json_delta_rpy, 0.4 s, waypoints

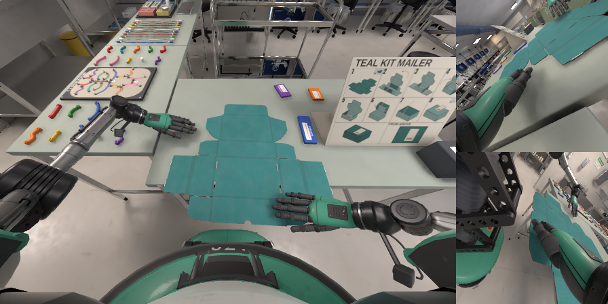R 200 -239 776, 2 8 -100, 27 96 8, 30, tips 55 104 74, 27 144 97, 4 154 102, -18 145 97, -40 123 85. L 539 232 757, 1 -26 -96, -2 96 -26, 28, tips 55 -104 75, 27 -144 96, 5 -150 106, -17 -145 97, -39 -121 87. Base. Head 0 50. Camera 130 -1 1281, 54 0 -84, 0 -100 0

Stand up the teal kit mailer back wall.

{"right": {"position": {"x": 0.2, "y": 0.4, "z": -33.5}, "rotation": {"roll": -0.2, "pitch": 0.2, "yaw": 0.1}, "grip": 0.30, "thumb": {"thumb_x": 0.1, "thumb_y": 0.0, "thumb_z": -0.1}, "index": {"index_x": 0.0, "index_y": -0.4, "index_z": 0.3}, "middle": {"middle_x": 0.0, "middle_y": 0.4, "middle_z": -1.5}, "ring": {"ring_x": 0.1, "ring_y": 0.0, "ring_z": 0.0}, "little": {"little_x": 0.0, "little_y": -0.1, "little_z": 0.1}}, "left": {"position": {"x": 1.6, "y": -0.3, "z": -11.3}, "rotation": {"roll": 0.2, "pitch": -0.6, "yaw": 0.6}, "thumb": {"thumb_x": -0.1, "thumb_y": 0.0, "thumb_z": 0.0}, "middle": {"middle_x": 0.2, "middle_y": -3.1, "middle_z": -5.0}, "ring": {"ring_x": 0.0, "ring_y": -0.1, "ring_z": -0.1}, "little": {"little_x": -0.8, "little_y": -1.3, "little_z": -2.1}}, "base": {"forward": -0.2, "left": 0.0, "turn_left": 0.0}}
